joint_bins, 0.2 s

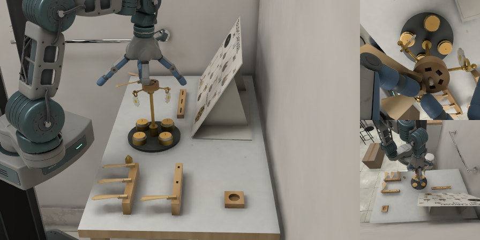R joints 22 -97 12 93 -3 81 126, 298 273 188, -4 -10 -99, 67 -74 5, 9, tips 0 -14 126, 122 0 139, 0 14 124, -125 0 137. Torso joints 578. Base. Camera 1058 -693 803, -47 72 -52, 85 53 -3

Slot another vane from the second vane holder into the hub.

127 129 127 126 127 131 128 18 128 128 128 129 128 128 128 128 128 128 128 128 128 128 128 128
